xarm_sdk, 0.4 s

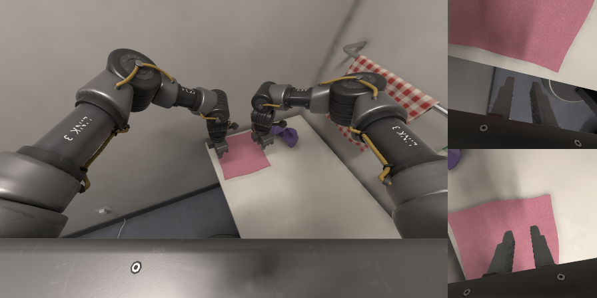R 576 -177 120, 6 -15 -99, -93 -37 0, 24. L 531 24 121, 0 0 -100, -93 -37 0, 24. Base. Head 0 56. Camera 124 0 759, 56 0 -83, 0 -100 0
right.set_servo_cartesian([576.4, -177.0, 119.9, -180.0, -9.5, -68.0])
right.set_gripper_position(185)
left.set_servo_cartesian([530.7, 24.1, 120.9, 179.9, 0.0, -68.1])
left.set_gripper_position(187)
base.move(0.0, 0.0, 0.0)
head.move(0.0, 55.9)

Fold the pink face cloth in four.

right.set_servo_cartesian([574.7, -176.9, 121.0, -179.9, -9.6, -68.0])
left.set_servo_cartesian([529.0, 24.0, 121.9, 180.0, 0.0, -68.1])
base.move(34.7, -0.2, -0.6)
